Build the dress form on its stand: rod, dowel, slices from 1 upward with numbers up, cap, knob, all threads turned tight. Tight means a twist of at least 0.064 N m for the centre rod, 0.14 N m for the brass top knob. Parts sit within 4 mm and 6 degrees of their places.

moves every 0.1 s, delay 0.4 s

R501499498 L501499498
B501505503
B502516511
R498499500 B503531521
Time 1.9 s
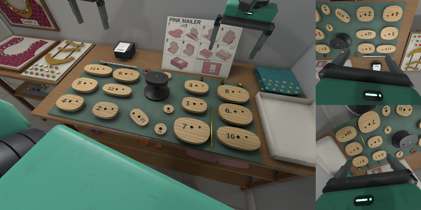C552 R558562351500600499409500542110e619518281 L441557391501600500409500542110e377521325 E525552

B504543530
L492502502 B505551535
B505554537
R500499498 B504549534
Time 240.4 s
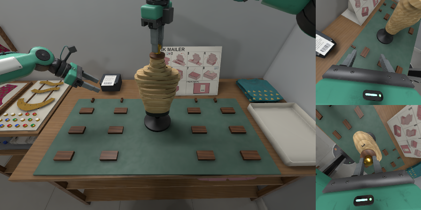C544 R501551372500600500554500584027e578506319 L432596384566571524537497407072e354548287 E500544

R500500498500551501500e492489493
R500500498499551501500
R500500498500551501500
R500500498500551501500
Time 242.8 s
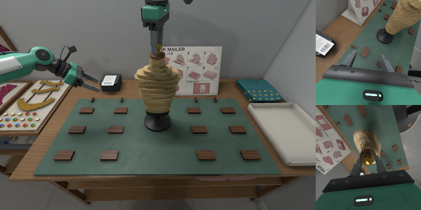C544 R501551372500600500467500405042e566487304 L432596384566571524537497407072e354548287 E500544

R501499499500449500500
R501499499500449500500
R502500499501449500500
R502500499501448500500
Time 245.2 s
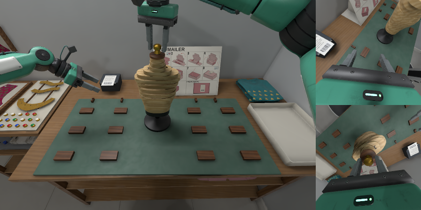C544 R501551372499600500404499529042e579517324 L432596384566571524537497407072e354548287 E500544

R501499498501471500500
R501499498500484500500
hold
hold
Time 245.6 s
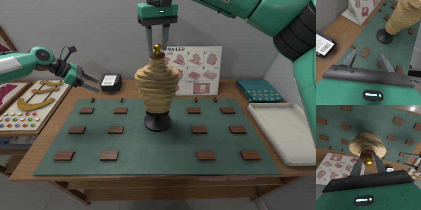C544 R501551372500600500411500454042e578521326 L432596384566571524537497407072e354548287 E500544

R501499499500501500460
R501499499500501500460
R502499498500500500467
hold
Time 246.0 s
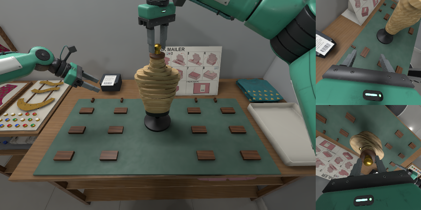C544 R501551372500600500428499431042e578522326 L432596384566571524537497407072e354548287 E500544

hold
R501499498
hold
hold
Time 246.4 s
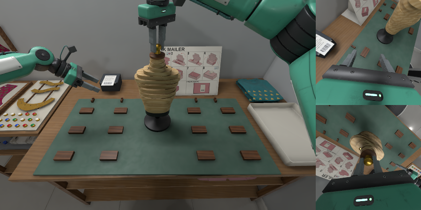C544 R501551372500600499427499431027e578522326 L432596384566571524537497407072e354548287 E500544

R501499499500511500500e498496499
R501499499500524500500
R501499498500536500500
R501499498500546500500
R501499499500550500500
R501499499500552500500
R501499498500552501500e498491496
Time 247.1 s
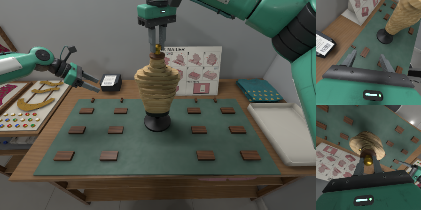C544 R501551372500600500416500445027e578521326 L432596384566571524537497407072e354548287 E500544

R501499498500551501500
R501499499499551501500
R501499499499552501500
R501499498500552501500
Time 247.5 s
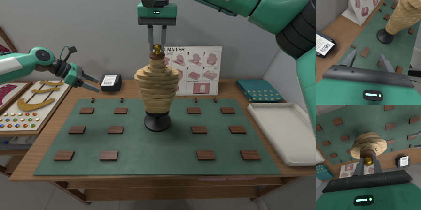C544 R501551372500600500400500506027e578518325 L431596384566571524537497407072e354548287 E500544

R501499498500552500500e497489495
R501499499500552500500
R501499499500552500500
R501499499500551501500
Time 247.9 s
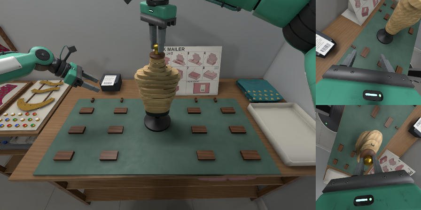C544 R501551372500600500441500581027e578514323 L431596384566571524537497407072e354548287 E500544

R501499499500551501500e495490495
R501500499499551501500
R501500499499552501500
R501500499499552501500
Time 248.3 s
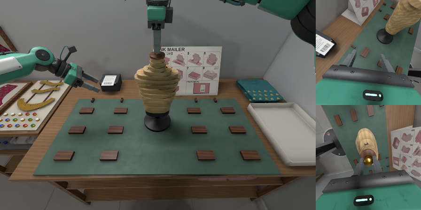C544 R501551372501600500517500599027e578509320 L432596384566571524537497407072e354548287 E500544

R501500499499551501500e493489494
R501500499500552501500
R500500499500551501500
R500500499500551501500
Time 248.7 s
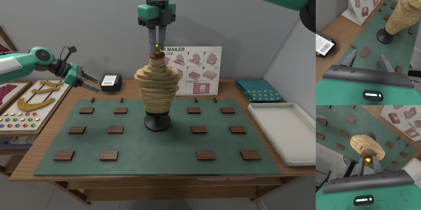C544 R501551372500600500582499558027e577504318 L431596384566571524537497407072e354548287 E500544

R501500499500551501500
R501500499500551501500
R500500499500551501500e489489492
R501500499500552501500
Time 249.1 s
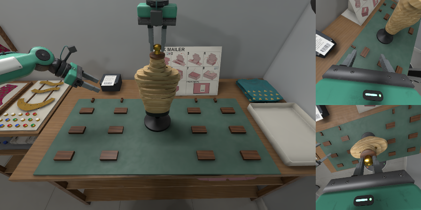C544 R501551372501600500598499483027e574499314 L432596384566571524537497407072e354548288 E500544

R501500499500552501500
R501500499500552500500
R501500499500550500500
R501500499500541500500
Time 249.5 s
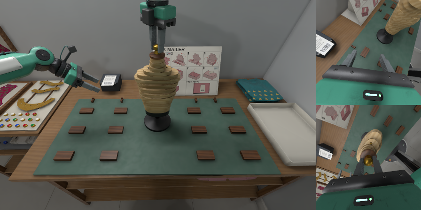C544 R501551372500600500557499418027e571493310 L431596384566571524537497407072e354548287 E500544

R501500499500529500515e489494495
R501500499500515501500
hold
R502499499500501500500
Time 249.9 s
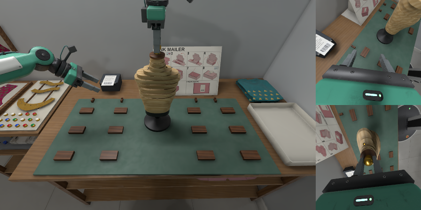C544 R501551372500600500492500400027e567488306 L431596384566571524537497407072e354548287 E500544

hold
hold
hold
R501499499
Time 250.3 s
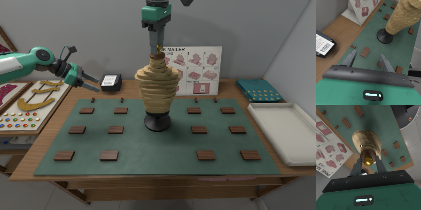C544 R501552372500600500457500410042e565486304 L432596384566571524537497407072e354548287 E500544

hold
R501499499500498500500
R501499499500489500500
R501499498500477500500
R502499498501464500500
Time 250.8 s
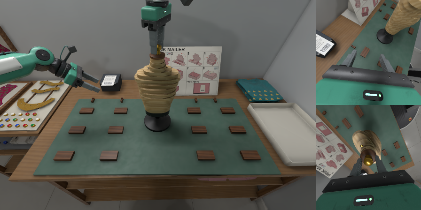C544 R501552372500600500457500410042e565486304 L432596384566571524537497407072e354548287 E500544

R502500499501454500500
R502499499500449500500
R501499499500448500500
R501499498501449500500e505513511
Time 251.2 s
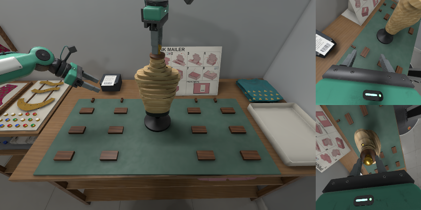C544 R501551372500600500480500402042e566488305 L432596384566571524537497407072e354548287 E500544

R501499498501449500500
R501499498500448500500
R502499499500448500500
R502500499501449500500
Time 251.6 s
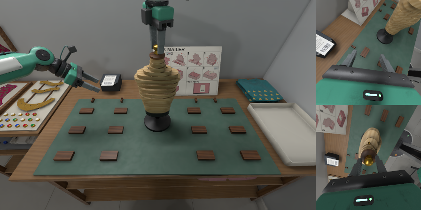C544 R501551372500600500554500416042e571493310 L432596384566571524537497407072e354548287 E500544

R501500499501448500500e502512508
R501499498501449500500
R501499498501449499500
R501499499500449499500
